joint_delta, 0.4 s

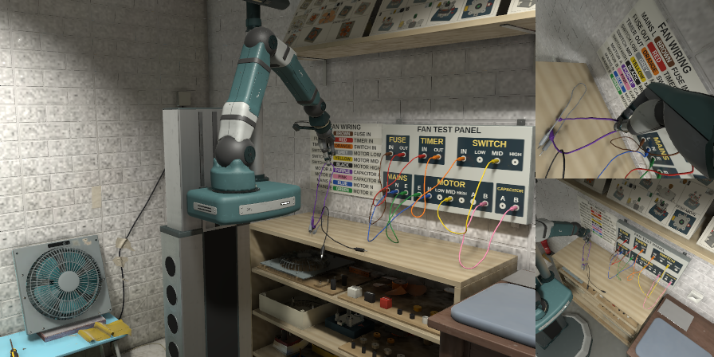R joints -102 15 112 15 -13, -59 532 271, 13 6 -99, -38 92 0, 0, tips 15 40 126, 16 52 126, 6 44 68. Torso joints 660. Base. Camera 1157 -831 457, -75 65 -14, 66 75 -1

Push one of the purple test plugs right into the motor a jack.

R498498487516502501t500508497i501493497m500500500 B500500500
